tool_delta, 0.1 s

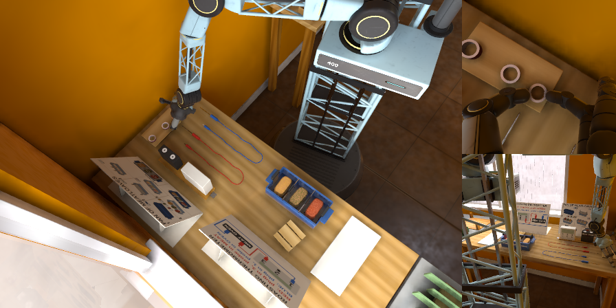R -364 1505 847, -40 90 15, 23 -6 97, 26, tips 0 -28 158, 30 115 165, 0 22 160, -30 117 163. Base. Camera 1526, -6 92 39, 100 6 0

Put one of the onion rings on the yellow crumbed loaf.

R500500500500500500485t500504499i500496503m500495499r500492505 B500500500
